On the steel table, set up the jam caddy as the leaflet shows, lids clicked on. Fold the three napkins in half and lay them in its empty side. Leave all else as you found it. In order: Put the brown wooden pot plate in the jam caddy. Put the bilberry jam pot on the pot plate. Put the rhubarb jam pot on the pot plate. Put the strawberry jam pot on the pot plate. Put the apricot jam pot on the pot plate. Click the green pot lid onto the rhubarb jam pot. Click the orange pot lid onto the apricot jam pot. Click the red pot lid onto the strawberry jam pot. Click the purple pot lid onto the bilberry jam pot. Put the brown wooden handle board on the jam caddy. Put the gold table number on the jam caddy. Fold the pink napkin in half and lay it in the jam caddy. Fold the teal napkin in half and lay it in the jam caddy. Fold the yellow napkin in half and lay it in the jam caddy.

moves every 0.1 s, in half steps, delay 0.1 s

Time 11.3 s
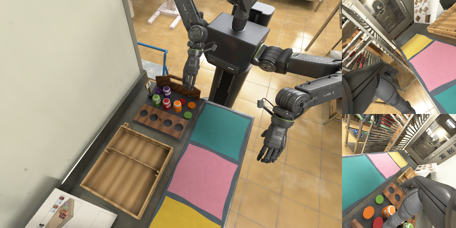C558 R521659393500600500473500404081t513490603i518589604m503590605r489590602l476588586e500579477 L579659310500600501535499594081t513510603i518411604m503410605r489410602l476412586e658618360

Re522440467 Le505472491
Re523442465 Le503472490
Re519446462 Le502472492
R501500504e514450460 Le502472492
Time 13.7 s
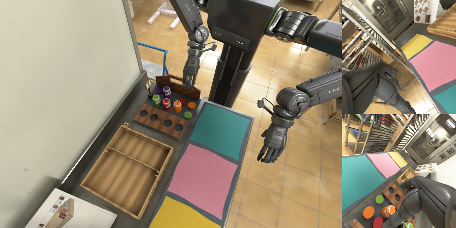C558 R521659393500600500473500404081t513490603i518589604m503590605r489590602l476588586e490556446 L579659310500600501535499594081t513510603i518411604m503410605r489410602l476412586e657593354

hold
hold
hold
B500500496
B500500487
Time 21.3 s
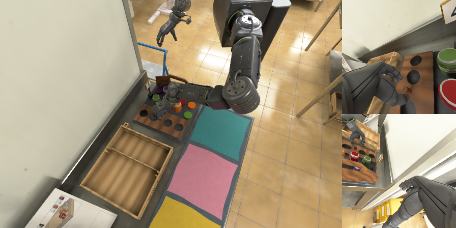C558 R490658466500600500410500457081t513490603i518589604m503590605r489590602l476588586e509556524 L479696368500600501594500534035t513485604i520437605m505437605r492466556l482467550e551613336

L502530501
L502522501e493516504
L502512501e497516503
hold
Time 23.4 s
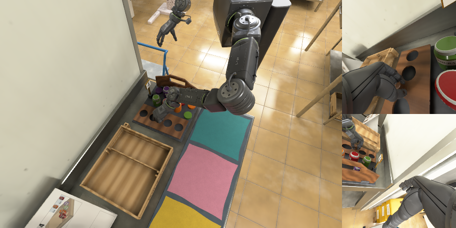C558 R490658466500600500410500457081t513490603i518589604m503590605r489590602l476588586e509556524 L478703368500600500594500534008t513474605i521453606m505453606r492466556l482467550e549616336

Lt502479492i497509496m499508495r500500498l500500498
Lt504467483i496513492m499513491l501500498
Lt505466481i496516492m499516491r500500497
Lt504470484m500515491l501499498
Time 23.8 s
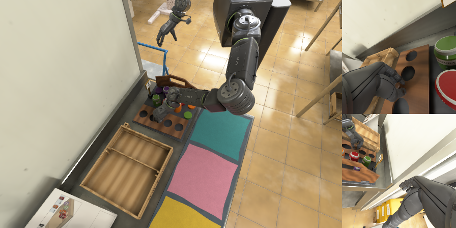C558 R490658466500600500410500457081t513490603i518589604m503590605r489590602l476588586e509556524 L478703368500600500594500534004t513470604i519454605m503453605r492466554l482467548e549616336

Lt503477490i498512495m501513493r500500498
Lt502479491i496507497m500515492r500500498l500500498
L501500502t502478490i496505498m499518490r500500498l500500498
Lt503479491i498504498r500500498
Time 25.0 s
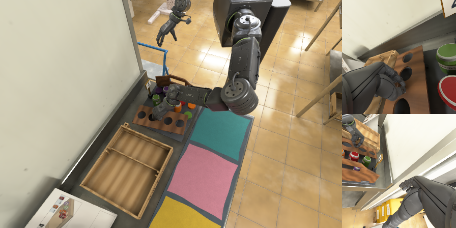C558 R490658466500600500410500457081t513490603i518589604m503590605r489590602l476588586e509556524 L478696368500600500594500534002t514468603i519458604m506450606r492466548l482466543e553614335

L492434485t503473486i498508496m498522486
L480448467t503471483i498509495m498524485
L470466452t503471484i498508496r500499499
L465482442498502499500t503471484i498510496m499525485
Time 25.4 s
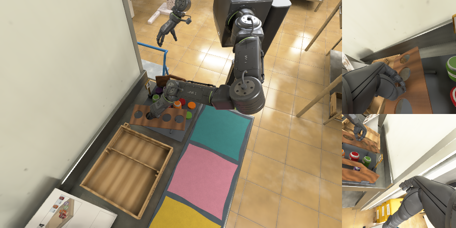C558 R490658466500600500410500457081t513490603i518589604m503590605r489590602l476588586e509556524 L475687363500600501594500534000t516467603i519459603m505451606r491465547l482465543e557612334

L462492437t500473485i497513493m499523485
L462496437
L463496435
L463496435499502502500
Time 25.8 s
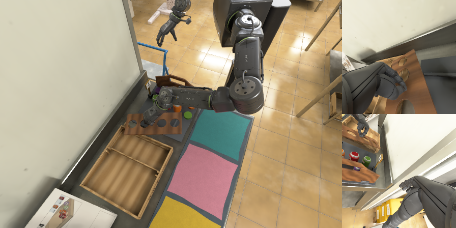C558 R490658466500600500410500457081t513490603i518589604m503590605r489590602l476588586e509556524 L469686352501600500594499533000t518467603i519459604m504453605r491464547l482465543e555611335

L463496435t497473485m499521487
L462496437
L462496437e469494506
L463496435e464492508
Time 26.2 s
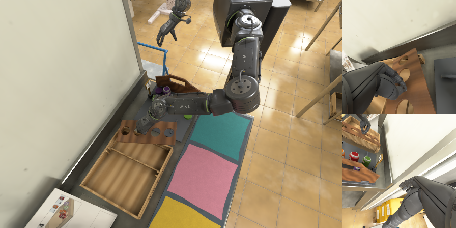C558 R490658466500600500410500457081t513490603i518589604m503590605r489590602l476588586e509556525 L462686341500600500595499532000t513462601i519458604m504464600r491464547l482465543e552611335

L464496438t504474485i496515493m499507497
L469496447t505477486m500502500
L477498458
L482498470499502502500t504478486i495515492m500504498
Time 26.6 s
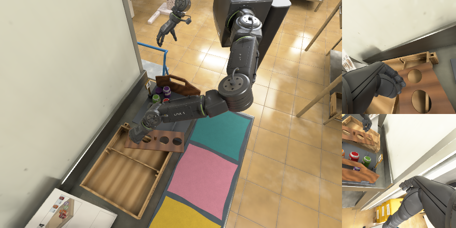C558 R490658466500600500410500457081t513490603i518589604m503590605r489590602l476588586e509556525 L456686331500600500595500532000t513457600i520460604m504467598r491464547l482465543e547610337

L489498480t504479487
Li495514493
Lt504485491i496511494m500502499r500499499l500499499
L502496501t502492496i498507498m500499502r500499498
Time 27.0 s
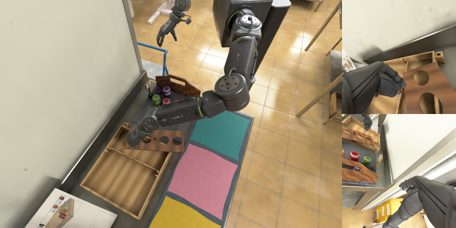C558 R490658466500600500410500457081t513490603i518589604m503590605r489590602l476588586e509556525 L454686328500600500595500531000t512456600i520461604m504467599r492464546l482465542e545611337

Lt501500499i499503499m500496504l500499498
Lt499508503i500499501m500492506r500499499
Lt499506502m500493505r500500501l501501501
Lr500501503l501502503
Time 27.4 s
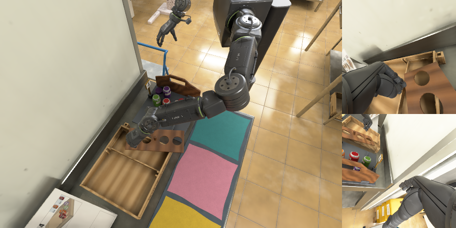C558 R490658466500600500410500457081t513490603i518589604m503590605r489590602l476588586e509556525 L454686328500600500595500531000t513459601i521459605m504467600r492463545l481464541e545611337

Lt498504501i500501500r500502504l501502504
Li500501500m499493505r500501504
Ll500501502
hold
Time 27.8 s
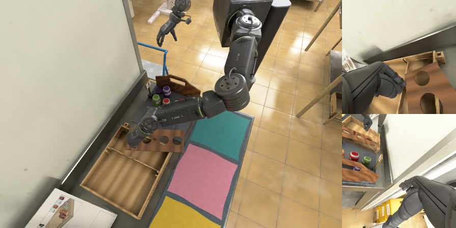C558 R490658466500600500410500457081t513490603i518589604m503590605r489590602l476588586e509556525 L454686328500600500595500531000t513460601i521458605m504467600r492465550l482466545e545611337

Lr500500501l500500501
hold
Lt497505500i501500500m499494504
Lt496512502i502492502m499496502
Lt496524504i500474503m498503490r500501501
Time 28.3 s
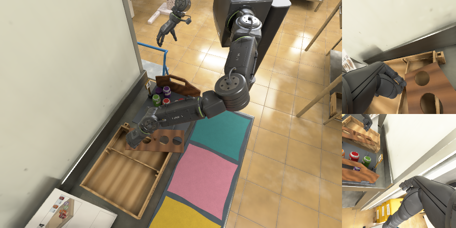C558 R490658466500600500410500457081t513490603i518589604m503590605r489590602l476588586e509556525 L454686328500600500595500531000t514461600i523457606m504468600r492465551l482466546e545611337

Lt495541503i496460500m499501475r500501502l500500501
Lt495544501i494464498m499498467r500502503
Lt499532498i493475495m500494475r500501503l500500501
Lt502516498m501495489r500500502l500500501
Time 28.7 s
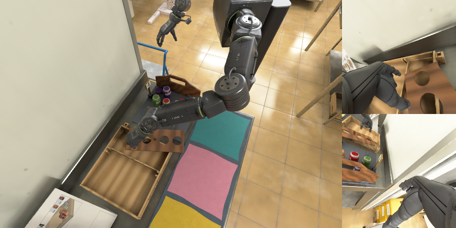C558 R490658466500600500410500457081t513490603i518589604m503590605r489590602l476588586e509556525 L454686328500600500595500531051t509505604i518416606m503467567r492467554l482466547e545611337

Li496495498l500500501
Lm501498498r500500501l500500501
Lt501501500r500500501l501501503
L503498503t501500500i499499499
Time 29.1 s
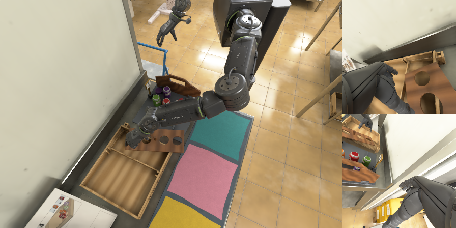C558 R490658466500600500410500457081t513490603i518589604m503590605r489590602l476588586e509556525 L454686328500600500595500531060t511511603i514412604m504464563r492467555l482467548e545611337

L507498504500502500500i499500500l500500501
L512498508500506500500t501496502i499502501m501500500
L518498509500510500500t501497501
L524498511500512500500t500495502i499504501l500500501
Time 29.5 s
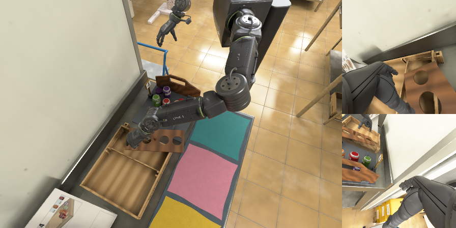C558 R490658466500600500410500457081t513490603i518589604m503590605r489590602l476588586e509556525 L455686329500600500596500528057t512508604i513414605m505463563r492466555l482467549e547611337

L525498514500512500500t501490502i500506502m500500499l501501500
L527500514500514500500t500498500i500501500l501501501
L529500515500514500500t500497500i500503500
L530500513500514500500t500491501i500510501m500500498r500500498l500500499
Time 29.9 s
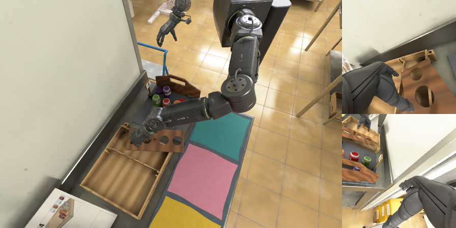C558 R490658466500600500410500457081t513490603i518589604m503590605r489590602l476588586e509556525 L460686330500600500598500521049t513503605i513420606m505463562r492466555l483468550e551611336

L529500515500516500500t500498500i500498499m500500501r499500500l500499500
L530500513500516500500t500498499i500500498m500500501
L529500515500516500500t500501499i500498498r500500501l500500501
L530498513500514500500t500498499i500503498
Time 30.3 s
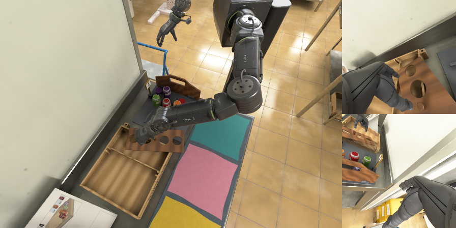C558 R490658466500600500410500457081t513490603i518589604m503590605r489590602l476588586e509556525 L464686332500600500599500513042t513499605i513424607m505463562r491466555l482467550e554611335

L531498515500514500500t500496500i500500499
L531498515500514500500t500495500i500503500
L529500515500516500500t500495500i500504500
L529500515500516500500t500496500
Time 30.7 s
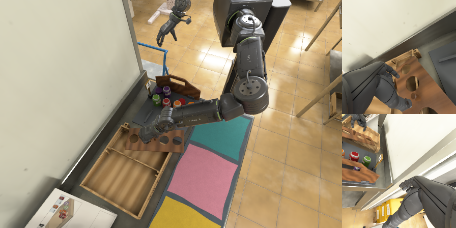C558 R490658466500600500410500457081t513490603i518589604m503590605r489590602l476588586e509556525 L469687334499600500600501503036t513494605i513428606m505463562r492467556l482467550e560611334

L527502514500516500500t500496500i500504500
L526506512500514500500t500496500i500504500
L520518510501510498500t500496500i500504500
L514530508501506498500t500496500i500505500
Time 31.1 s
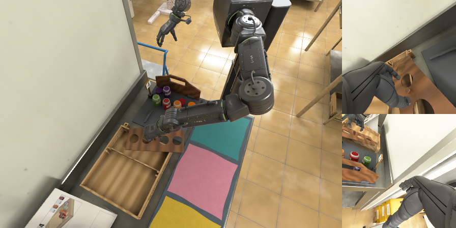C558 R490658466500600500410500457081t513490603i518589604m503590605r489590602l476588586e509556525 L473688336500600500600500495029t513489604i513433606m505463562r492467556l482467550e563611334

L509536505t500496500i500505500
L505534504t500496500i500504500
L503526503t500496500
L503518503t500492499i500510498m500500499r500500499l500500499
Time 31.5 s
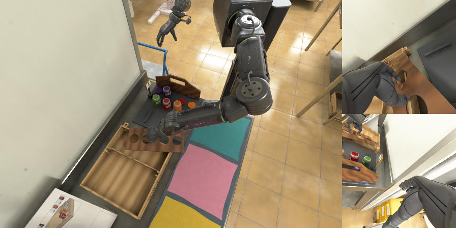C558 R490658466500600500410500457081t513490603i518589604m503590605r489590602l476588586e509556525 L474694336500600500600500493022t513485604i513437606m505463562r492467556l482467550e561612334

Lt500501500i500501500m501500500r500499500
Lt499500500m500500501
Lm500500501
L501498502
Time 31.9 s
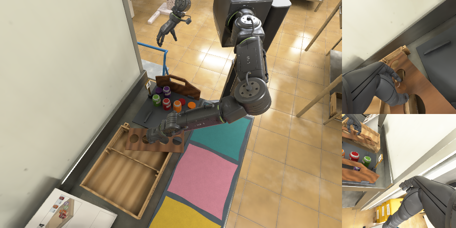C558 R490658466500600500410500457081t513490603i518589604m503590605r489590602l476588586e509556525 L474696336500600500600500494020t512483604i513439606m505463563r492466555l482467550e561612334

hold
Lt501500500r500501500
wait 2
L501498502
L499498502t500497500i500503500l500500501
Lt500495500i500506500
hold
Lt500496500i500506500
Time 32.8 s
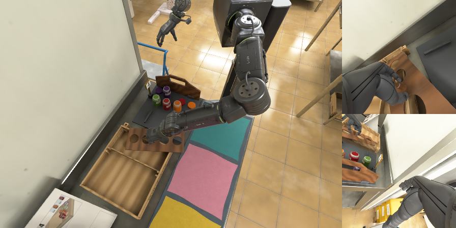C558 R490658466500600500410500457081t513490603i518589604m503590605r489590602l476588586e509556525 L474696336500600500600500494013t513479604i513443606m505463563r492467556l482467550e560612334

Lt500496500i500506500
Lt500496500i500506500
Lt499496500i500506500
Lt500496500i500502499
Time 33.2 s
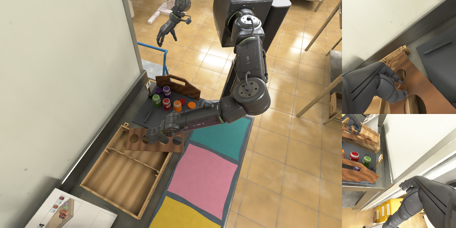C558 R490658466500600500410500457081t513490603i518589604m503590605r489590602l476588586e509556525 L474696336500600500600500494007t513476604i513449606m505463563r492467556l482467550e560612334

Lt500496500
Lt500498500i501505499
Lt500494498i501510498m500500498r500499499l501500498
Lt501491497i502514496m500500497r500500497
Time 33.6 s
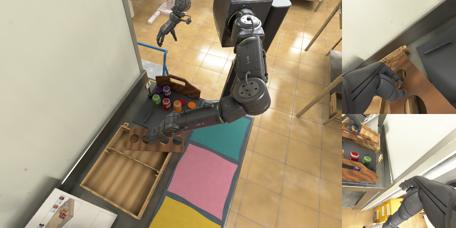C558 R490658466500600500410500457081t513490603i518589604m503590605r489590602l476588586e509556525 L474696336500600500600500494004t513474605i513451606m505463563r492466555l482467550e560612334

Lt501490497i502512496
Lt501488496i502512496m500500497l501500498
Li502511496m500500497r500500498
Lr500500498l500500498
Lt501489497m500500497r500500498l500500498
hold
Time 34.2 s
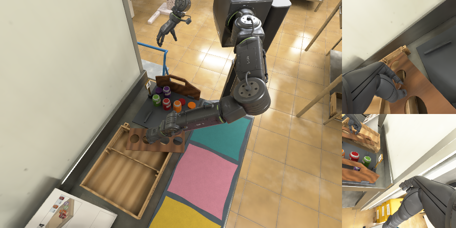C558 R490658466500600500410500457081t513490603i518589604m503590605r489590602l476588586e509556525 L474696336500600500600500494004t513474604i514453606m505463557r492467551l482467546e560612334

Lm500500497r500500498l500500498
L501494502
L503488503
L499482502m500499498r500499498l500499499
L496478501499504502500
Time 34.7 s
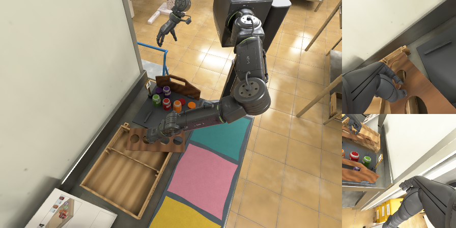C558 R490658466500600500410500457081t513490603i518589604m503590605r489590602l476588586e509556525 L474695336500600500600500494004t513474604i514453606m505463554r492467549l482467545e561612334

L487480496500508500500
L477484491500514500500
L468490489500518500500t502488497r499499499l500499499
L464494488500520500500
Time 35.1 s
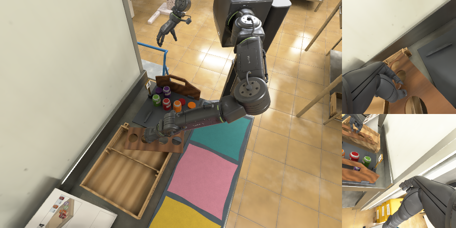C558 R490658466500600500410500457081t513490603i518589604m503590605r489590602l476588586e509556525 L471692335500600500599500488004t513474604i514453606m505462553r492466548l482466544e558612334

L465496486499520502500
L465496486499520502500
L465498486498520501500
L464496488498520501500r500499500
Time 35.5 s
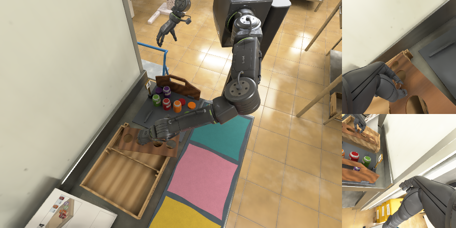C558 R490658466500600500410500457081t513490603i518589604m503590605r489590602l476588586e509556525 L464692332500600500597500477004t513474605i514453606m505462553r491465547l482465543e551614336

L465496486500520500500e447514518
L465496486500520500500e442512521
L467496486500518500500e448518522
L470496489498516501500e450518521
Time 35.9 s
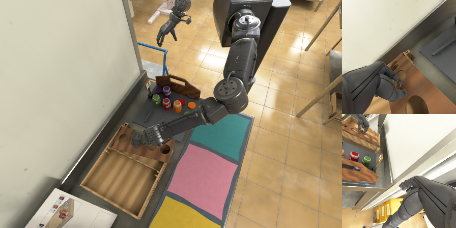C558 R490658466500600500410500457081t513490603i518589604m503590605r489590602l476588586e509556525 L458692329500600500594500465004t513474605i514453606m505462553r491464547l482465543e542616339

L479498494499512502500
L485496496499510502500
L492496498
L496496501
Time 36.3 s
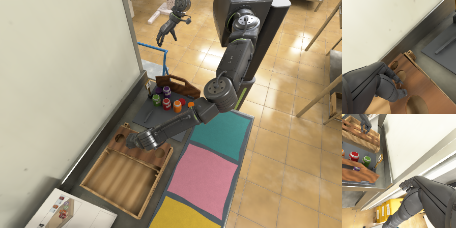C558 R490658466500600500410500457081t513490603i518589604m503590605r489590602l476588586e509556525 L454692328500600500591500458004t513474605i514453606m505462553r491464547l482465543e537618341

hold
hold
hold
L503498503500502500500
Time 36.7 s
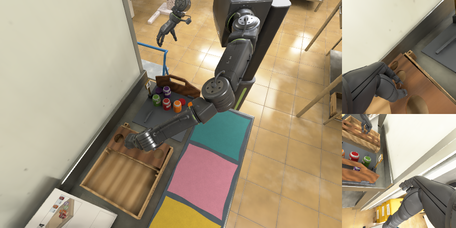C558 R490658466500600500410500457081t513490603i518589604m503590605r489590602l476588586e509556525 L453692327500600500591500458004t513474605i514453606m505462553r491464547l482465543e536619342

L504500501
L504502501500504500500
L502504501
L501506502500504500500
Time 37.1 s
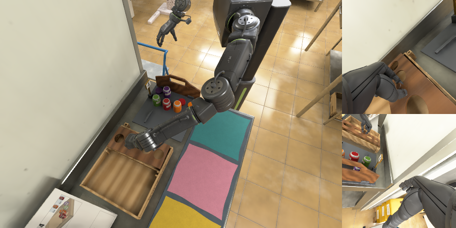C558 R490658466500600500410500457081t513490603i518589604m503590605r489590602l476588586e509556525 L453693327500600500590500457004t513474605i514453606m505462553r491464547l482465543e536619342

L501508502500504500500
L503506503500504500500
L504506501498504499500
hold
